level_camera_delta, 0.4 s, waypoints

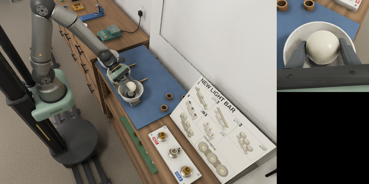R -39 832 701, 62 61 -50, -49 -19 -85, 58. Base. Camera 953, 0 78 62, 100 -1 0

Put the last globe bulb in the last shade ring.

R500500499500500500515 B500500500
